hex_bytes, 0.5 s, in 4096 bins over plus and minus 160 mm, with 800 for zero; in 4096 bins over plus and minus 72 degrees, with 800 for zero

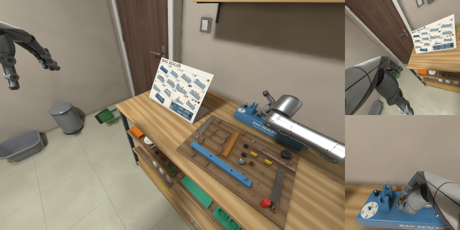R 496 483 591, -22 85 47, 88 -3 47, 4, tips 16 37 134, 17 64 136, 7 49 68, -11 47 60. L -374 155 356, 0 100 0, -6 0 -100, 104, tips 9 10 133, 25 -112 135, 6 -113 135, -11 -113 131. Base. Camera 569, 0 65 76, 100 0 0

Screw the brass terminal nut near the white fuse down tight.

80B7D57F75B27DEBB1FFF8008008008008008008008008008008008007F37FC806800800800000800800800800800800800800800800800800800800800
